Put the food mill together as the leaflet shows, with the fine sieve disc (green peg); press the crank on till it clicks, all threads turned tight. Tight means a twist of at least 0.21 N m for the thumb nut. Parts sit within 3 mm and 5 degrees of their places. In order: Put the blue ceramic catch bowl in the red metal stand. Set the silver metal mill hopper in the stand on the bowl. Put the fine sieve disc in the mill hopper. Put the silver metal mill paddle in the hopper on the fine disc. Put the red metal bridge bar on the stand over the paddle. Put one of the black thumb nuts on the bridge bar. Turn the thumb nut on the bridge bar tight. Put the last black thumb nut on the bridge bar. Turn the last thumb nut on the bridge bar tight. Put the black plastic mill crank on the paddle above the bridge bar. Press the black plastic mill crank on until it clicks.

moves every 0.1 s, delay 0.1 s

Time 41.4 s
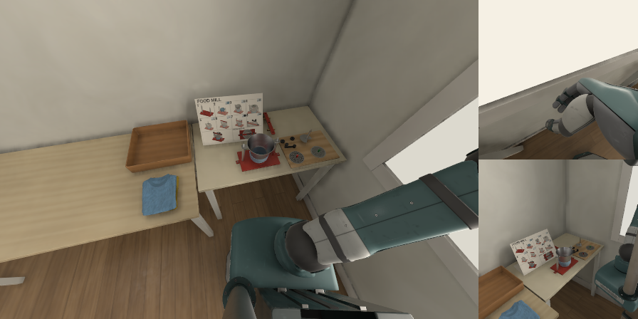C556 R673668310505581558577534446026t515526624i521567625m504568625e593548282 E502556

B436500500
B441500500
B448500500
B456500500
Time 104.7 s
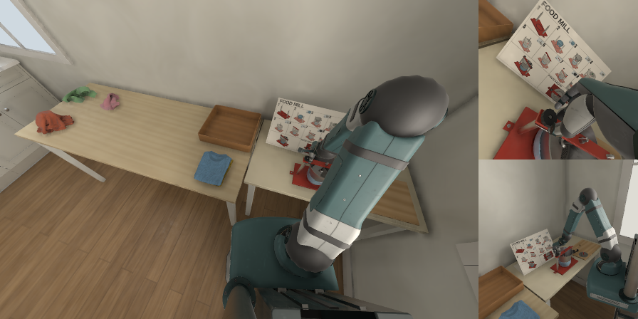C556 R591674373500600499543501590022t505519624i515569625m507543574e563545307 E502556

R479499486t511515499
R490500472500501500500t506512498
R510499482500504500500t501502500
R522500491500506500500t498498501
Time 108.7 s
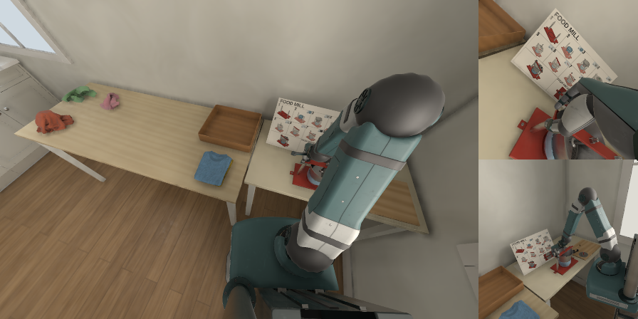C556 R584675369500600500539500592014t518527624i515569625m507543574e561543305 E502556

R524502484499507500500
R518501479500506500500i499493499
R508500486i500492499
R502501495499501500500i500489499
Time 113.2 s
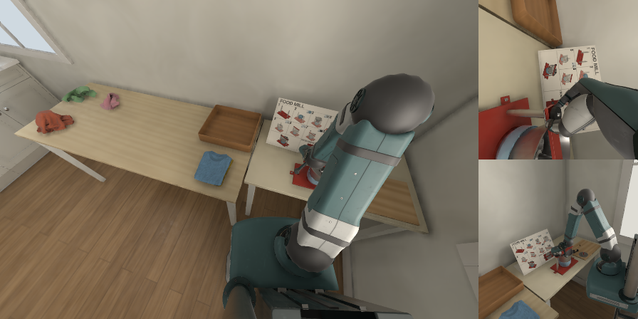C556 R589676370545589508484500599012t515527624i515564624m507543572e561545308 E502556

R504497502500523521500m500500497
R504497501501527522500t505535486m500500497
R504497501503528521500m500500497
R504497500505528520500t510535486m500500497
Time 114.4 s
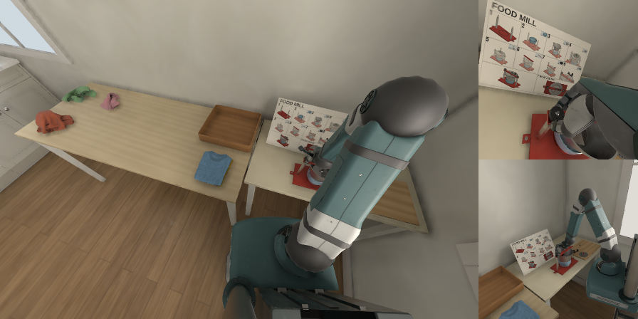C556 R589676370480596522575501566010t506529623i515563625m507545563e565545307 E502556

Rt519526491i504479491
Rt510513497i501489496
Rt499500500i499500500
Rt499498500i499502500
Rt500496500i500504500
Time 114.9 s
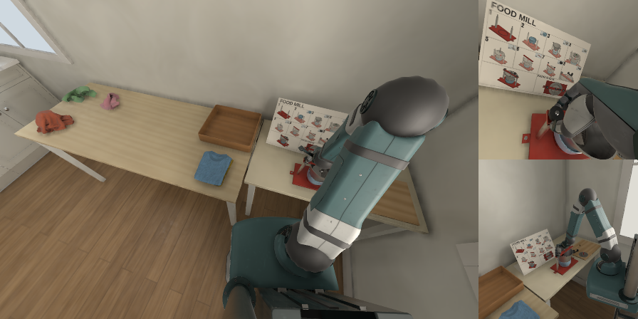C556 R589676370480596522575500566012t506528623i516564625m507545563e565545307 E502556

Rt503492500i499509500m500499503
Rt507492501i499510500m500499506
Rt508495501i500506500
Rt506499501m499500506
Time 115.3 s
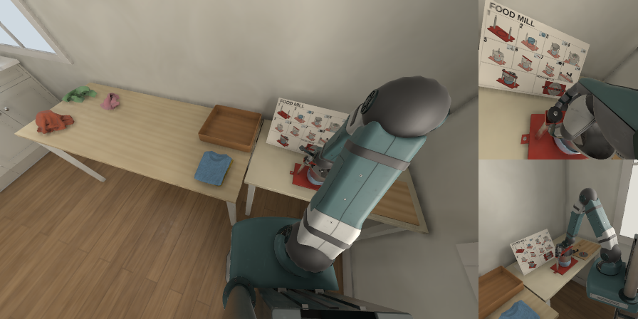C556 R590675370480596522575500566023t508520623i515572625m507544566e565545306 E502556

Rm499500506
Rt502501500
Rm500500503
hold
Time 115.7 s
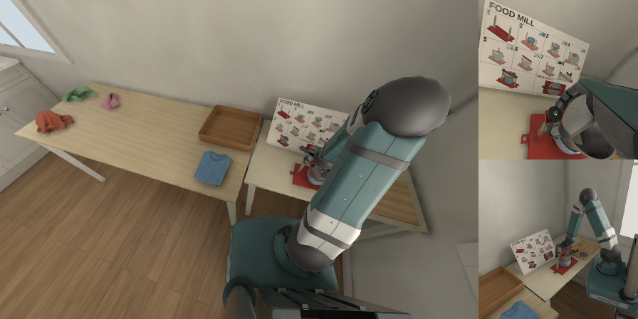C556 R590675370480596522575500566025t514519624i516574625m506543573e565545306 E502556

hold
R500486500
R502473500500501500500
R515472500501504500500
R531480501501507500500t500497500i499502500
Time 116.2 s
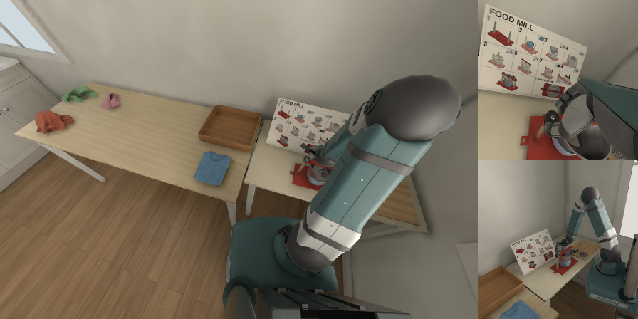C556 R590670370480596522576500566024t515519624i516574625m506543574e563542301 E502556

R548490503501509500500
R558498503501511499500i500502500
R562505502501512499500
R563509501501511499500
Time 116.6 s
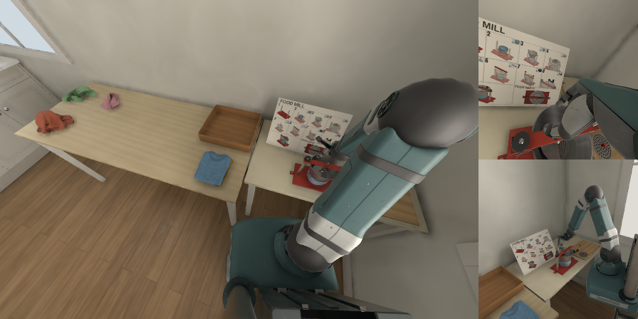C556 R608664371484595526583499555028t515517624i515576625m506543574e567542299 E502556

R563514500500510499500
R562518498500510500500
R560523496500509500500
R557528493499508499500
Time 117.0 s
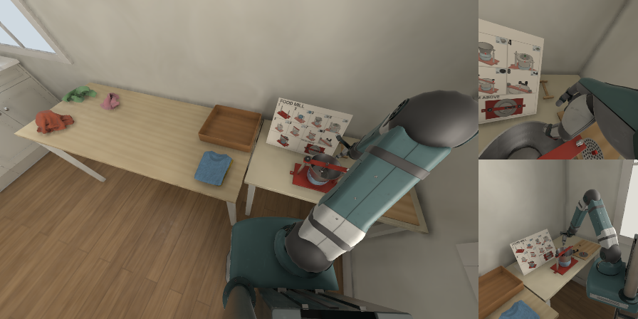C556 R635670372488595529591499542028t515517624i515577625m506543574e580550304 E502556

R553534489499507499500
R549540485498506499500
R543545483497505499500
R536547483497504500500
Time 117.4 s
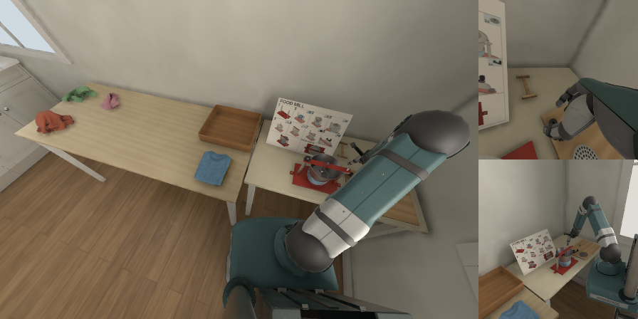C556 R657684369491596528595500532028t515517624i515577625m506543574e595564308 E502556

R524543489498502499500
R513536495
R505521498
hold
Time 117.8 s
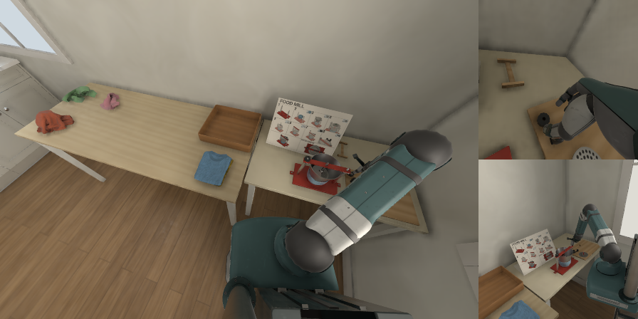C556 R668702364492597525596501529028t515517624i515577625m506543574e605579310 E502556

R500501499
hold
R500502500
R500508502
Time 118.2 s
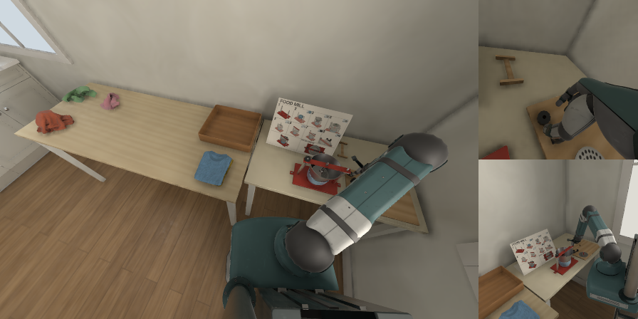C556 R668703364492597525596500529028t515517624i515577625m506543574e606580310 E502556

R499514505500499500500
R499516506
R499515505500499500500
R499512504500499500500
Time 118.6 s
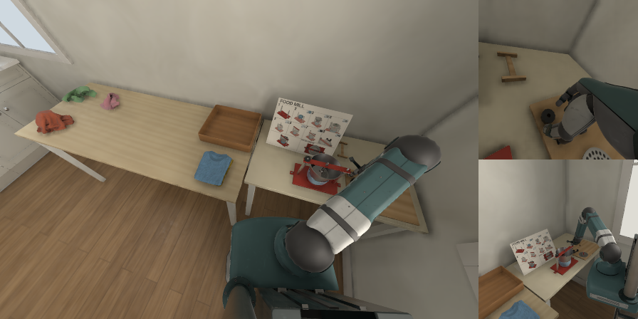C556 R668709366492597525595500530028t515517624i515577625m506543574e607585312 E502556

R498510503
R499506502
R499504501
Rt501512500i500489500
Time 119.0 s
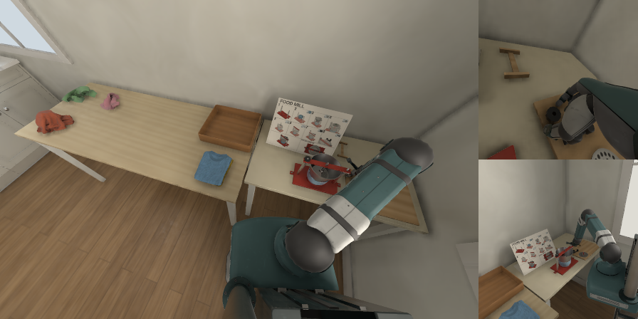C556 R668712367492597525595500531028t514517624i515577625m506543574e608588314 E502556

hold
Ri500489500
Rt501510500i500495500
Rt500504500i500498500
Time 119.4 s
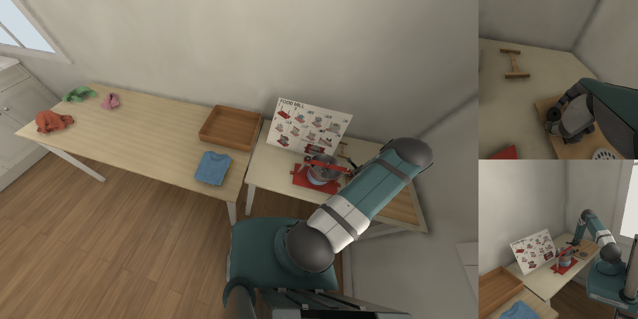C556 R668712368491597525595501531017t515523624i515567625m506543574e608588314 E502556

Rt500503499i500496499
Rt500507498i501491498m500500497
Rt501512497i502487496
Ri502489497m500500497
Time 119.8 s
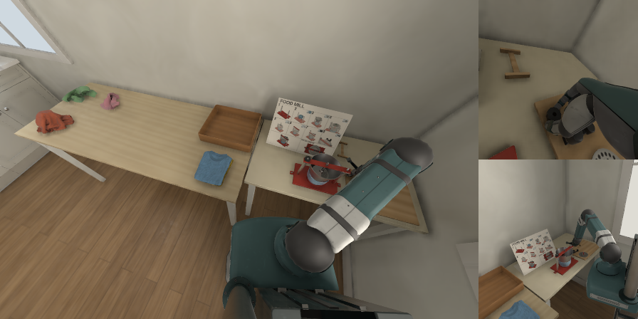C556 R668712368491597525595501531015t515524624i515565625m506543573e608588314 E502556

Rt501514497i501489497m500500497
Ri501489497m500500497
Rm500500497
Rm500500497
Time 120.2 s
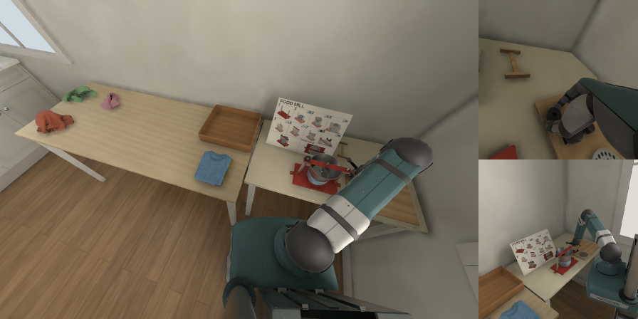C556 R668712368491597525595501531015t515524624i515564625m506544569e608588314 E502556

R501498500
R501486500m500500497
R498472499
R491461496500499500500t500511498i501490498m500500497
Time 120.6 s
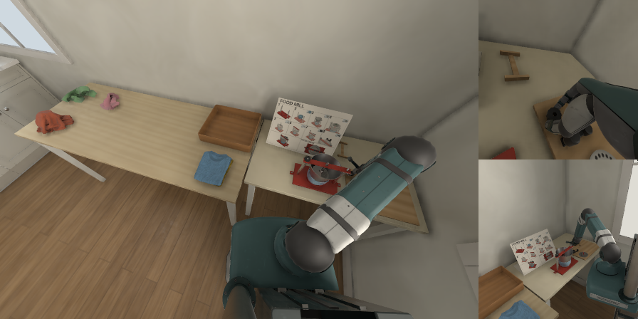C556 R667708367492597525595500531014t515525624i515564625m506544565e607586313 E502556

R487456495t500507499i501494499m500501498
R486453495t500506499
R485452494500499500500t500507499i501492498
R484452494t500509498i501491497
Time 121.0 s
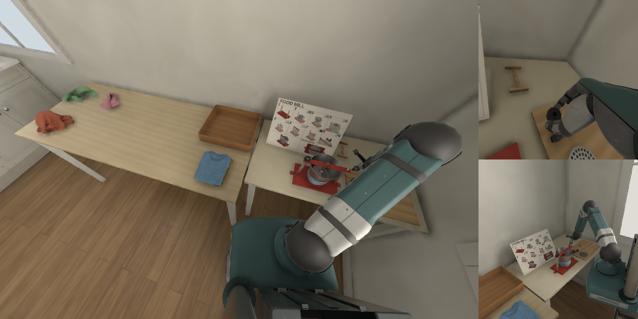C556 R662689365492597525595500532015t515524624i515565626m506544563e600570308 E502556

R480454492t501511498i502490497
R474459490500498500500t501512497i502489497
R467467487t501514497i502488497
R460476484499497501500
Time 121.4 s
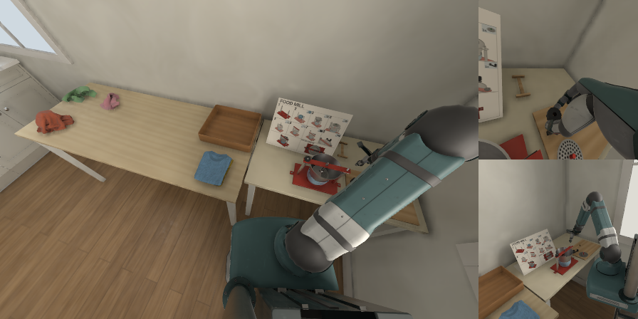C556 R651669360492596525594499534015t515525624i516565625m506545563e586551299 E502556

R462489485499497501500t501513497
R470503488i501487496
R482509494
R492506498500499500500
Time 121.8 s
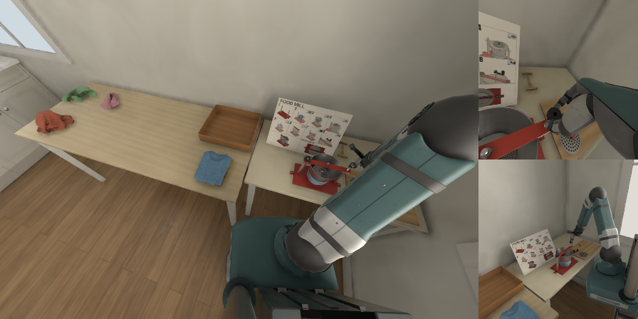C556 R638667355491597524593500536014t515525624i515565625m506545563e580545295 E502556

Rt501510498i502489497
Rt500506499i501493498
Rt500505499i501495499
R501497501500500501500m500500501
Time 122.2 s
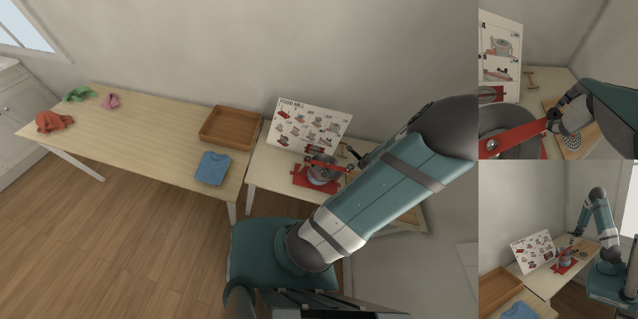C556 R637668354491597524593500537015t515525624i515565625m506545563e579545296 E502556

R501492501
Rm500500502
R500501500
R500508500
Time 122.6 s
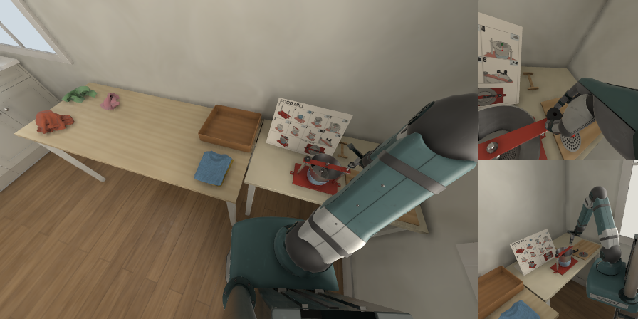C556 R638666355490597524593500537015t515525624i515565626m506544564e578544295 E502556

R501510501500500500500
R500509500
R500509500
R500507500
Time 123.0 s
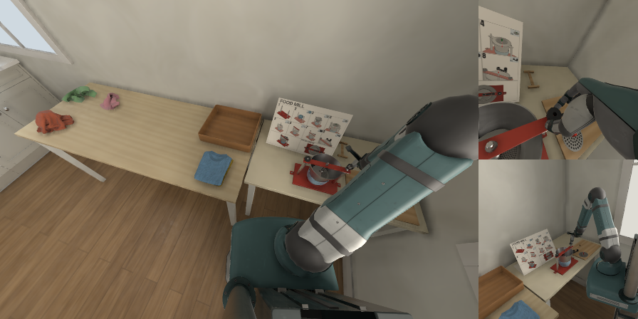C556 R638670355490597524593500537015t515525624i515565626m506544565e581547297 E502556

R500504500
hold
R500500500
hold
